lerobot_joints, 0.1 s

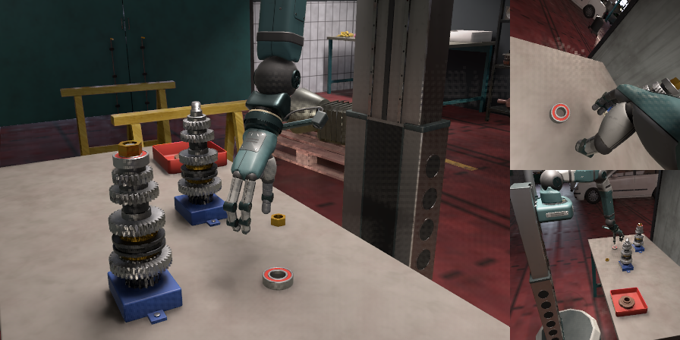R joints -26 83 86 -25 0, 559 262 878, 0 0 -100, 90 44 0, 64, tips 15 7 124, 21 87 126, 4 87 125. Torso joints 936. Base. Camera 983 873 1201, -54 -78 -31, -82 58 -2
{"j1.pos": -26.2, "j2.pos": 82.6, "j3.pos": 85.6, "j4.pos": -24.9, "j5.pos": -0.2, "grip.pos": 67, "thumb_x.pos": 15.3, "thumb_y.pos": 7.3, "thumb_z.pos": 124.1, "index_x.pos": 20.9, "index_y.pos": 86.8, "index_z.pos": 125.7, "middle_x.pos": 4.1, "middle_y.pos": 86.8, "middle_z.pos": 125.2, "t1.pos": 936.3, "forward.pos": 0.0, "left.pos": 0.0, "turn_left.pos": 0.0}

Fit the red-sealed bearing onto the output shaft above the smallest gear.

{"j1.pos": -28.6, "j2.pos": 86.6, "j3.pos": 78.8, "j4.pos": -22.6, "j5.pos": -0.1, "grip.pos": 68, "thumb_x.pos": 15.4, "thumb_y.pos": 7.3, "thumb_z.pos": 124.1, "index_x.pos": 20.8, "index_y.pos": 87.0, "index_z.pos": 125.7, "middle_x.pos": 4.1, "middle_y.pos": 86.4, "middle_z.pos": 125.3, "t1.pos": 936.3, "forward.pos": 0.0, "left.pos": 0.0, "turn_left.pos": 0.0}
